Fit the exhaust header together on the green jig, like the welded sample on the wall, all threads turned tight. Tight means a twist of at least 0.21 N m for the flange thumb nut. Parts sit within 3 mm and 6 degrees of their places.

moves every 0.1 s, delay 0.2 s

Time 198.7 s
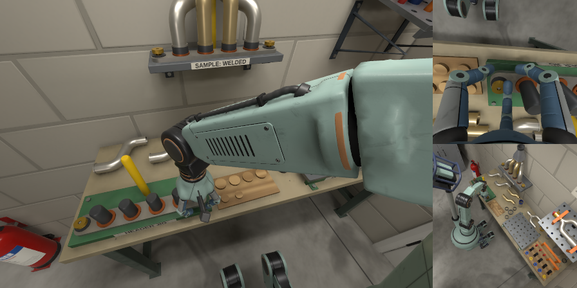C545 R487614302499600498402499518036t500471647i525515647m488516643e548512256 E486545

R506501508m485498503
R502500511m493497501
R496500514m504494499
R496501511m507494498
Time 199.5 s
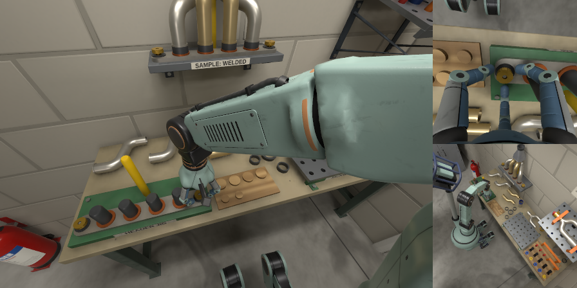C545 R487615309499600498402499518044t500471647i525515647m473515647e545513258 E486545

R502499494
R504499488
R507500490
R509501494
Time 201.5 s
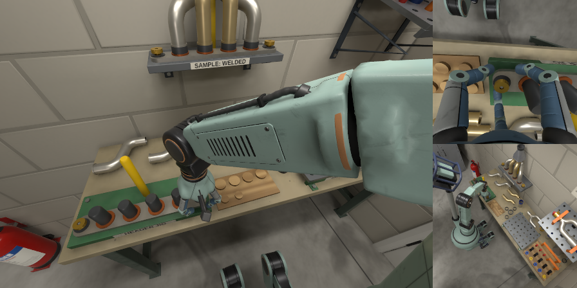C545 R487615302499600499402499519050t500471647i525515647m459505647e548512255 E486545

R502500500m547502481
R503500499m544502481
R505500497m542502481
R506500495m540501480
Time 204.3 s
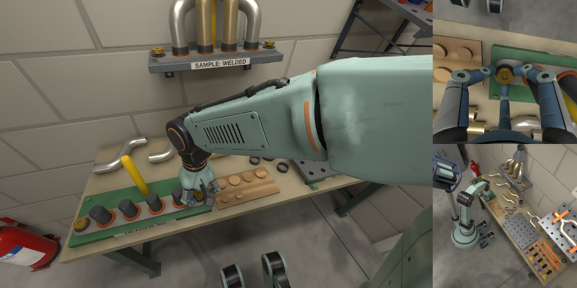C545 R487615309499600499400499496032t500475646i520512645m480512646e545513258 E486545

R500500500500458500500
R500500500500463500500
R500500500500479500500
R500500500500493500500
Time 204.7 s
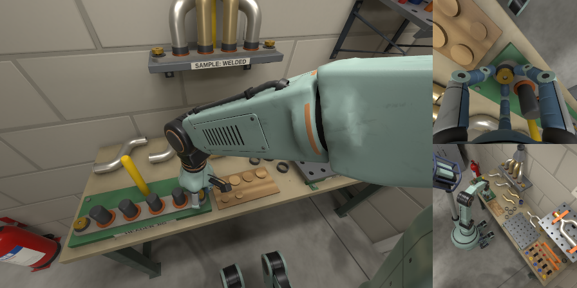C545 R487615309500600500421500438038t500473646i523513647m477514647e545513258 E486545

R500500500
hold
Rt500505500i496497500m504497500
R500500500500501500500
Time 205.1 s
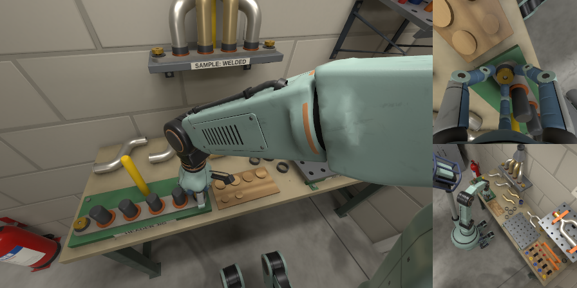C545 R487615309500600500429500429038t500473646i523513647m477514647e545513258 E486545

Rt500505500i496497500m504497500
R500500500500501500500t500505500i495498500m505498500
R500500500500504500500t500505500i499500500m505498500
R500500500500513500500t500499500m505498500
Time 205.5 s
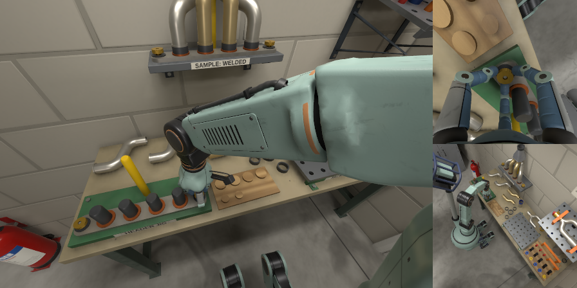C545 R487615309500600500429500430028t500478647i520511647m481511647e545513258 E486545

R500500500500521500500t500503499i495497498m503498499
R500500500500524500500t500516493i479488489m517489490
R500500500500525500500t500525487i470483480m526483481
R500500500500526500500i471484481
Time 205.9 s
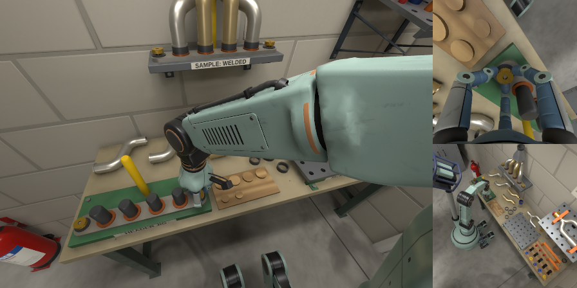C545 R487615309500600500412500452024t500480647i519510647m484510647e545513258 E486545

R500500500500526500500
R500500500500525500500t500522488
R500500500500526500500
R499500500500526500500
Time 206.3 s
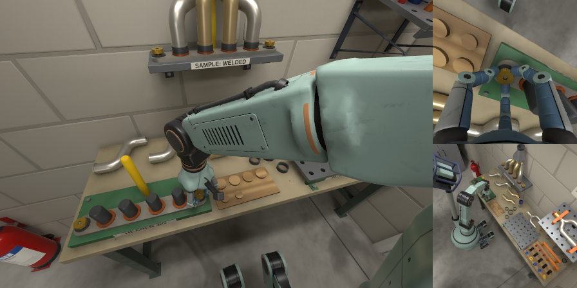C545 R487615309500600500401500489023t500481646i518510647m485510646e545513258 E486545

R499500500500522500500
R499500500500512500500t500523487i471485480m525483481
Rt500526485i468483477m529481478
Rt500529482i465481473m532479474
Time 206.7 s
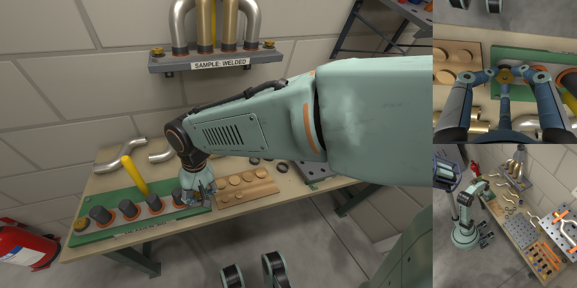C545 R487615309500600500402500519023t500480647i518509647m485510646e545513258 E486545

Rt500531480i463480470m533478471
Rt500521489i474486483m524484484
Rt500505498i493496497m506496497
Rt500498500i501501500m499501500
Rt500497500i503502500m497502500
R500500500500493500500t500494500i506504500m494504500
R500500500500478500500t500494500i506504500m493504500
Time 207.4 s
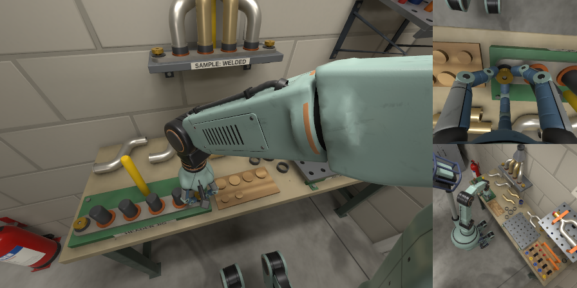C545 R487615309500600500402500520027t500478647i519510647m483510646e545513258 E486545

R500500500501464500500t500496500i503503500
R500500500501458500500t500499500i501501500m497501500
R500500500500458500500
R500500500500458500500
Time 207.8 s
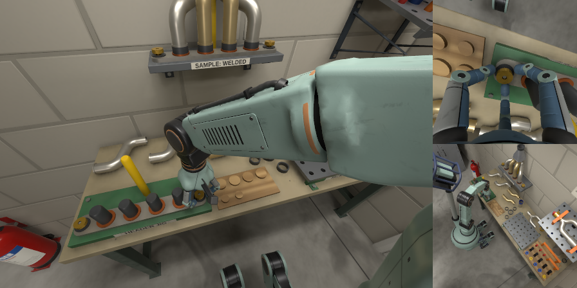C545 R487615309500600500402500481040t500472647i524514647m476514646e545513258 E486545

R500500500500463500500
R500500500500479500500
R500500500500494500500
hold
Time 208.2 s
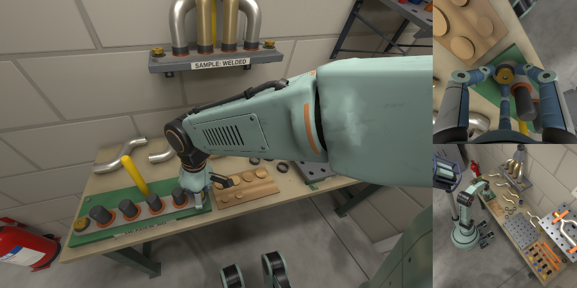C545 R487615309500600500428500431040t500472647i524514647m476514646e545513258 E486545

hold
Rt500506500i495497500m504498500
hold
Rt500506500m504498500
Rt500506500i495497500m504498500
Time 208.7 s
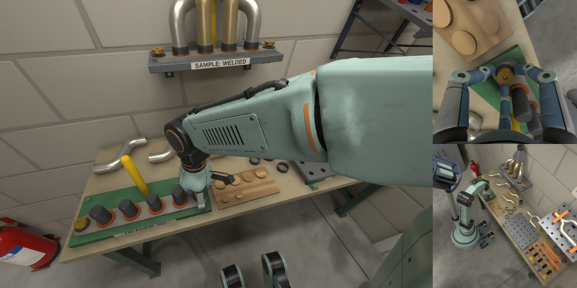C545 R487615309500600500429500430035t500475647i522513647m478513646e545513258 E486545

Rt500503500i499500500m504498500
Rt500500499m504497500
Rm504497500
Rt500505498i495497498m503498499
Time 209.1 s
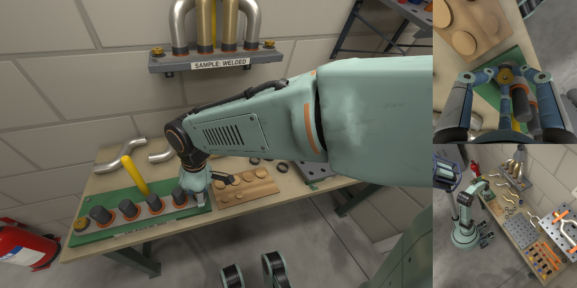C545 R487615309500600500429500430027t500479647i520512647m482511647e545513258 E486545

Rt500518493i480488489m517490490
Rt500525488i470483481m526485482
R500500500500503500500t500524487i471483481m526485481
R500500500500511500500t500524487i471483480m526484481
R500499500500518500500i470483480m527484481
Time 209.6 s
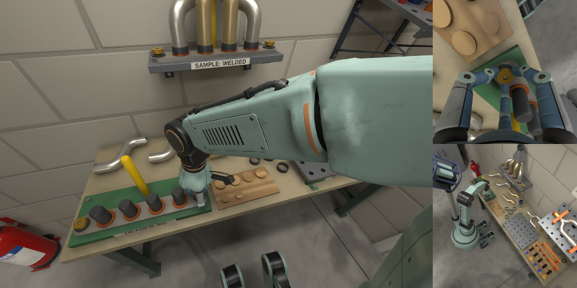C545 R487615309500600500428500430023t500481646i518511646m484510646e545513258 E486545

R500499500500521500500t500525486i469483479m527483480
R500500500500521500500i469482478m528483479
R500500500500521500500t500526485
R499499500500521500500i468481477m529482478
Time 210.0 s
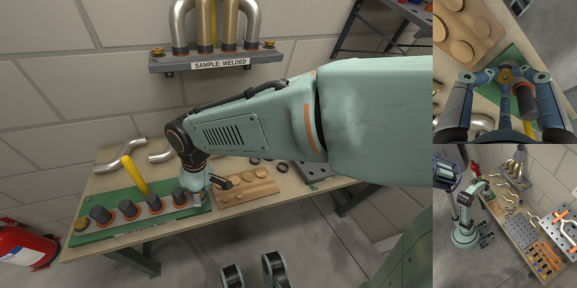C545 R487615309500600500413500451023t500481646i518510646m484510646e545513258 E486545

R499499500500521500500t500527484i467481476m530482477
R499499500500521500500t500529482i465480473m532481474
R499499500500522500500t500531481i463479471m533480472
R499499500500522500500
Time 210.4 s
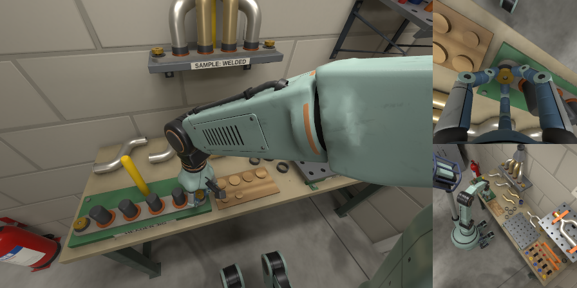C545 R487616309500600500402500481023t500481646i518510646m485509646e545513258 E486545

R499499500500521500500
R499499500500518500500i464479471
R499499500500511501500
hold
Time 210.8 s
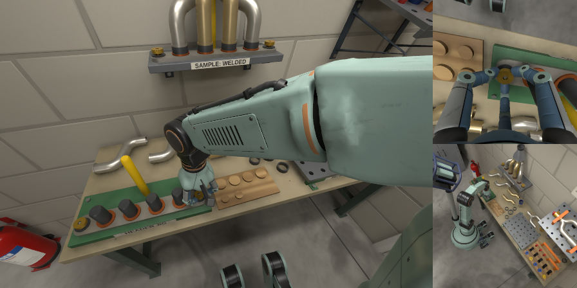C545 R487616309501600500401501513022t500481646i518510646m484509646e545513258 E486545

hold
R499499500500499500500t500521489i475485484m524486484
Rt500505498i493496497m506496497
Rt500498500i501501500m499501500
R499500500500496500500t500497500i503502500m497502500
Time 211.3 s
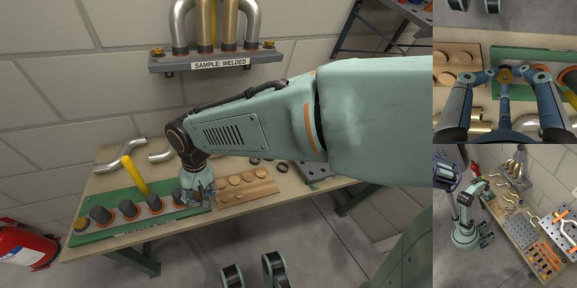C545 R487615309500600500402500520023t500480647i518510646m484509646e545513258 E486545

R499500500500481500500t500494500i505503500m495504500
R500500500500465500500t500494499i506503499m494504500
R500500500501459500500i503502500
R500500500501458500500t500499500
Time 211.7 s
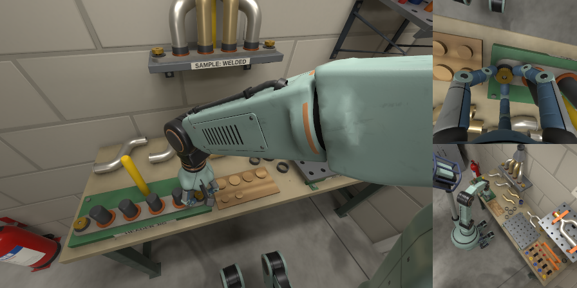C545 R487615309500600500400500492035t500474647i523513646m479512646e545513258 E486545

R500500500500458500500
R500500500500461500500
R500500500500475500500
hold
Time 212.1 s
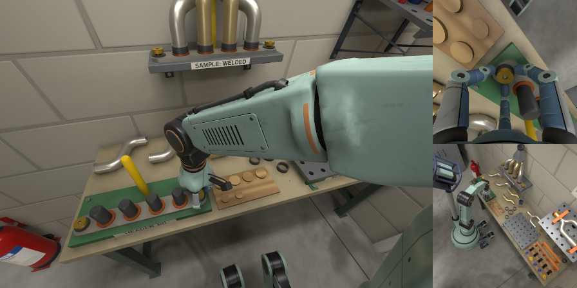C545 R487615309500600500424500435039t500473647i524514646m476514646e545513258 E486545

hold
hold
Rt500505500i496497500m503498500
hold
Rt500505500i496497500m503498501
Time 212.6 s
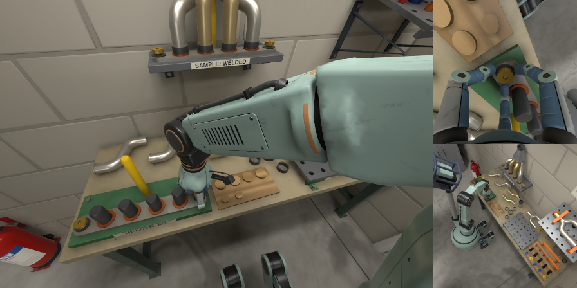C545 R487615309500600500429500430037t500474647i523514647m477513646e545513258 E486545

Rt500505500i496498500m503498501
Rt500505500i499500500m504498500
Rt500500499m505497500
Rt500499500m505497500
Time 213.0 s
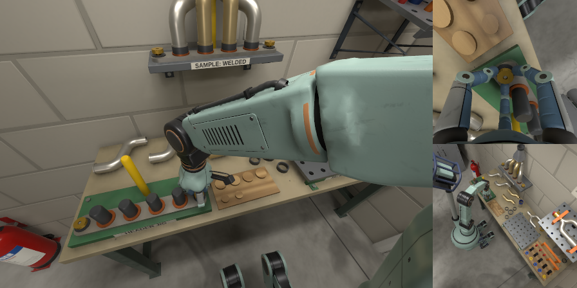C545 R487615309500600500429500430028t500479647i520512647m481511647e545513258 E486545

Rt500502500m501500500
Rt500514494i484491492m514492492
Rt500523489i473485484m525486483
R500500500500505500500t500523487i472484482m527484481
R500500500500513500500
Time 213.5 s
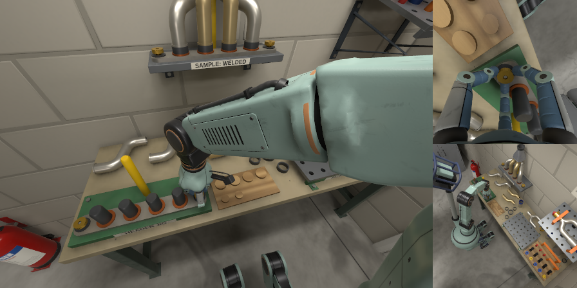C545 R487615309500600500429500430024t500480646i519511646m484509646e545513258 E486545

R500500500500519500500t500523488i472484482m527484481
R500499499500521500500t500523487i471484481m527483480
R500499499500521500500t500524487i470484480
R500500499500522500500t500526485i469483478m529482478
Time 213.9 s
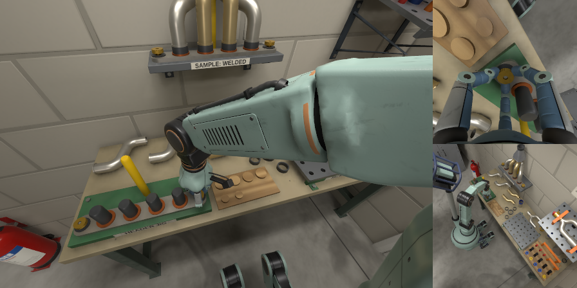C545 R487615309500600500416500446023t500481646i519510646m485510646e545513258 E486545

R500500500500522500500t500528483i466482475m532481474
R499499500500521500500t500530481i464481472m534479471
R499499499500522500500
R499499499500522500500m534480472
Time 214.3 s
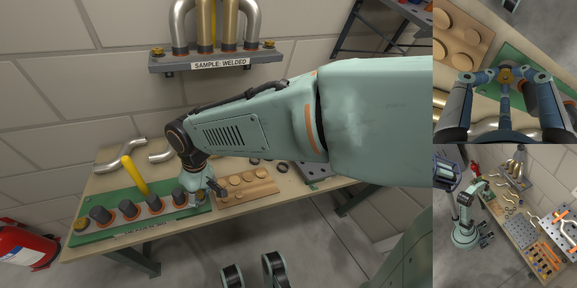C545 R487616309500600500403500476023t500481646i518510646m485509646e545513258 E486545

R499499500500521500500
R499499500500521500500
R499499500500517500500
R499499500500508500500
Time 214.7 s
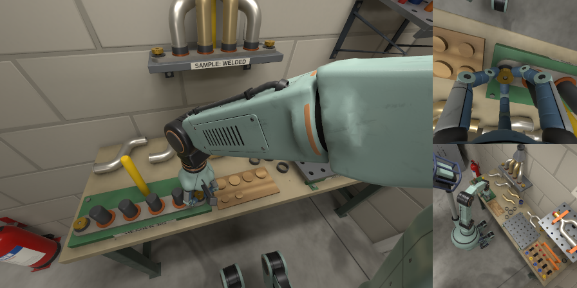C545 R487616309500600500400500508022t500481646i518511646m484509646e545513258 E486545

hold
hold
Rt500516492i480489489m519489489
Rt500499500i499500500m501500500
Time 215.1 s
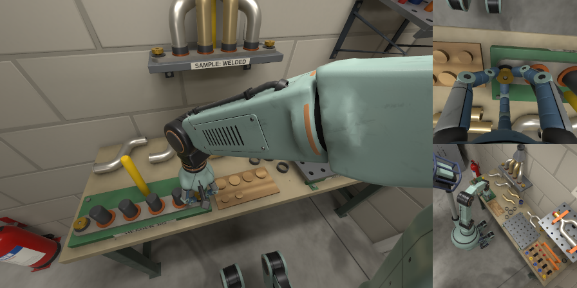C545 R487616309500600500402500519022t500481646i518511646m484509646e545513258 E486545

Rt500498500i502501500m498501500
R499500500500496500500t500497500i503502500m497502500
R499500500500481500500t500495500i505503500m494504500
R500500500500466500500t500494499i505503500m494504500
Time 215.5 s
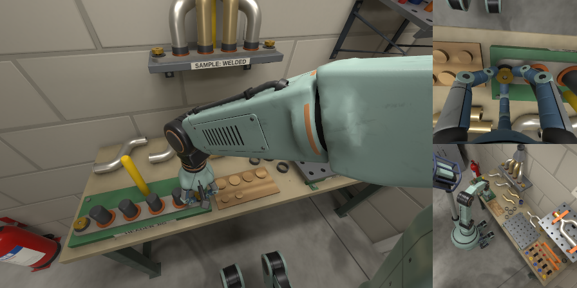C545 R487615309500600500402500519028t500478647i519512646m482509646e545513258 E486545

R500500500500459500500t500496500i503501500m496503500
R500500500500457500500
R500500500500458500500
R500500500500461500500
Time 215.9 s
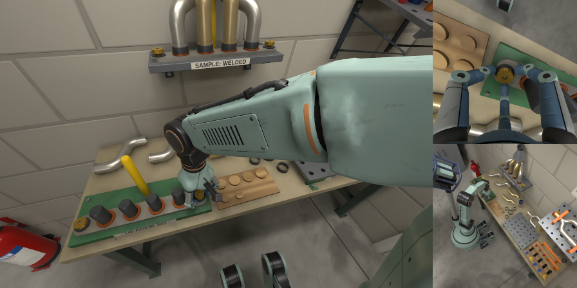C545 R487615309500600500405500469039t500472646i524514646m476513646e545513258 E486545

R500500500500476500500
R500500500500491500500
hold
hold
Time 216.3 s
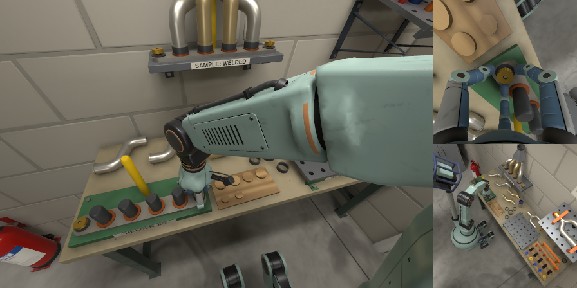C545 R487615309500600500429500430039t500472647i524514646m476513646e545513258 E486545

Rt500505500i496498500m504498500
hold
Rt500505500i496498500
Rt500505500i496498500m504498500
Rt500505500i496498500
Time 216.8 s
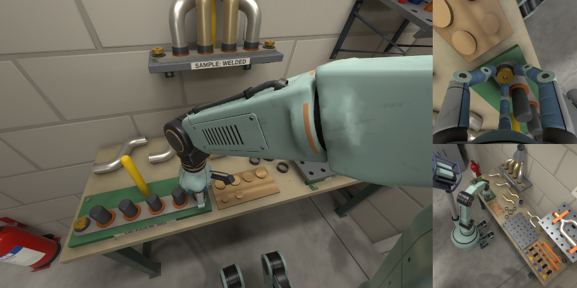C545 R487615309500600500429500430032t500476647i521512646m479512646e545513258 E486545

Rt500501500i501500500m504498500
Rt500499500i501500500m504498501
Rt500507498i493495497m506497498
Rt500519492i478487488m518489489
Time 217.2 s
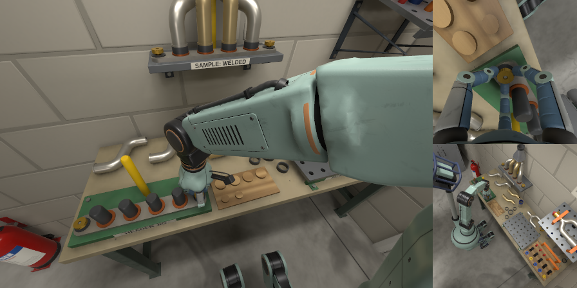C545 R487615309500600500429500430028t500478647i521512647m483510647e545513258 E486545

Rt500525487i470483481m526485481
R500500500500501500500t500523487i472484482
R500500500500509500500m524485483
R500500500500517500500t500522488
R500500500500521500500
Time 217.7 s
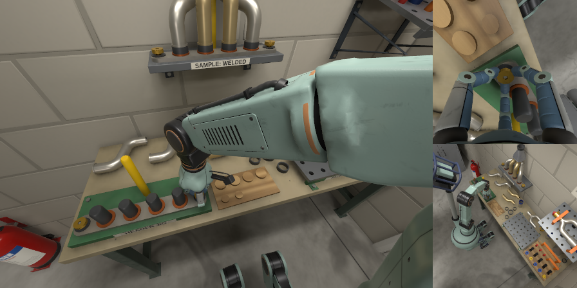C545 R487615309500600500427500431023t500481646i518511646m485509646e545513258 E486545

R500500499500522500500
R500500499500521500500
R500500500500521500500t500523487i471483481m526484481
R499500500500522500500t500526485i468482477m529483478
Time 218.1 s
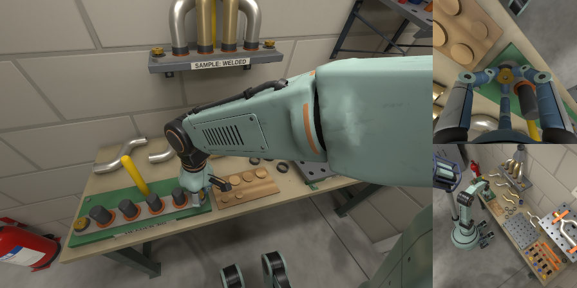C545 R487615309500600500410500457023t500481646i518511646m484509646e545513258 E486545

R499500499500521500500i469482478m528483479
R499499499500521500500t500524487i471484481m526485482
R499499500500521500500t500526485i468482477m529483478
R499500500500521500500t500529482i466480473m532481474
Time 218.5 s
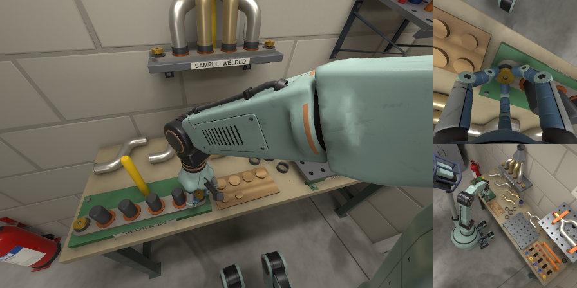C545 R487615309500600500401500488023t500481646i518511646m484509646e545513258 E486545

R499500500500520501500t500530481i464479472m533480472
R499499500500513501500
Rm533481472
hold
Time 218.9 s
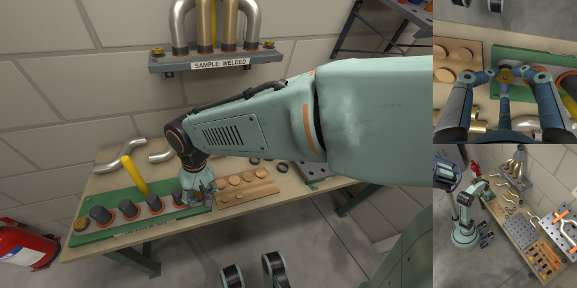C545 R487616309500600500402500518022t500481646i518511646m484509646e545513258 E486545

hold
Rt500516492i480488489m519489489
R499499500500499500500t500499500i499500500m501500500
Rt500498500i502501500m498501500
R499500500500496500500t500497500i503502500m497502500
R499500500500481500500t500494500i506503500m495504500
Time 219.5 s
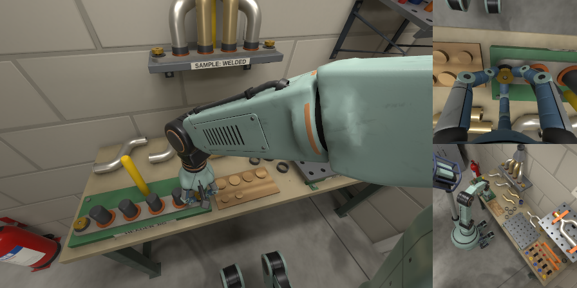C545 R487615309500600500402500519026t500479647i518512647m482509646e545513258 E486545

R500500500500465500500t500494499m494505500
R500500500500459500500i503501500m496503500
R500500500501458500500t500499500
R500500500501458500500
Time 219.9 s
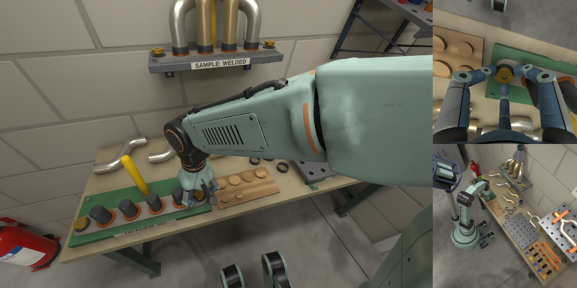C545 R487615309500600500401500484038t500472646i523514647m477513646e545513258 E486545

R500500500500461500500
R500500500500476500500
hold
R500500500500499500500
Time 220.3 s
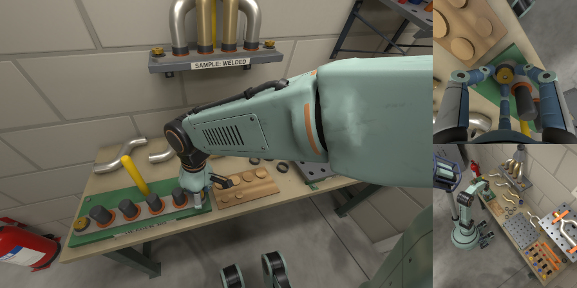C545 R487615309500600500427500432039t500472647i524514647m476513646e545513258 E486545

hold
Rt500505500i496497500m504498500
hold
Rt500505500i496497500
Rt500505500i496498500m504498500
